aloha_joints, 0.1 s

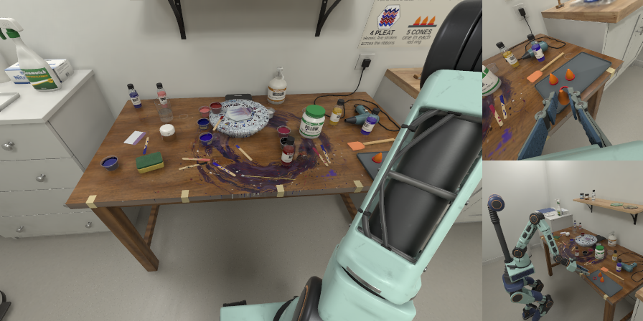R joints 33 31 -24 127 -41 -41 -150, 451 -422 86, 71 -42 -57, -50 -86 1, 25. Torso joints 256. Base. Head -4 45. Camera 1 130 615, 71 -5 -71, -7 -100 0
[0.575, 0.540, -0.415, 2.219, -0.724, -0.713, -2.616, 0.18, 0.256, 0.000, 0.000, 0.000, -0.069, 0.784]

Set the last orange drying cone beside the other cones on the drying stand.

[0.570, 0.587, -0.398, 2.128, -0.726, -0.673, -2.574, 0.16, 0.256, 0.000, 0.000, 0.000, -0.069, 0.784]
